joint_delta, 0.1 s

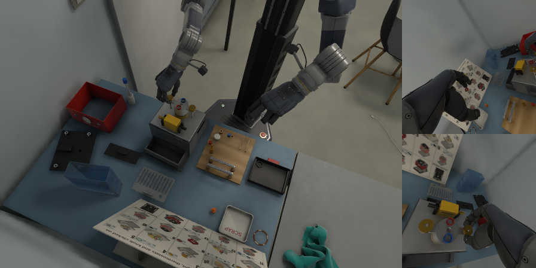R joints 29 21 -67 91 -8 -73 50, 497 -80 224, 0 0 -100, 99 -13 0, 19, tips 9 29 124, 24 61 125, 7 66 126, -10 42 56, -22 42 51. L joints 74 24 -52 119 47 -83 -20, 457 271 414, 25 -9 -97, -91 33 -26, 64, tips 15 -7 125, 24 -86 126, 7 -86 126, -10 -41 66, -21 -39 59. Torso joints 810. Base. Camera 898 404 1068, -38 -30 -88, -67 74 4

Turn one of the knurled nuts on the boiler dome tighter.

R500502500500504498496505t501497500i500504500m500503500r500500500l500500500 Lt500500500i500500500m500499500r500500499l500500500 B500500500
